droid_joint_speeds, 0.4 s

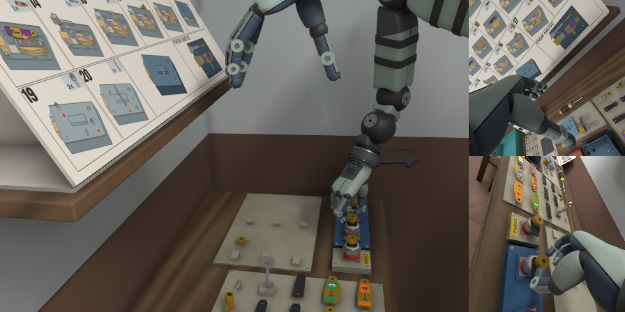R joints 124 40 -34 116 -47 -1 -92, 353 -358 855, 0 0 -100, 74 68 0, 13, tips 14 21 90, 14 57 91, 6 36 62, -9 34 55. L joints 164 1 45 99 42 -30 6, 487 21 1233, 0 0 -100, -100 0 0, 81, tips 13 10 103, 18 -89 104, 3 -89 105, -11 -90 102. Torso joints 776. Base. Camera 494 501 1320, 10 -93 -34, -99 -9 -6

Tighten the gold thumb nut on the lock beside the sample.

[-0.01, -0.02, 0.00, -0.03, 0.00, -0.08, -0.07, 1.00, -0.001, 0.007, -0.004, 0.001, -0.012, -0.004, 0.000, 0.000, -0.001, 0.002, 0.000, -0.002, 0.00, 0.00, 0.00, 0.00, 0.00, 0.00, 0.00, 0.00, 0.000, 0.000, 0.000, 0.000, 0.000, 0.000, 0.000, 0.000, 0.000, 0.000, 0.000, 0.000, 0.000, 0.000, 0.000, 0.000]
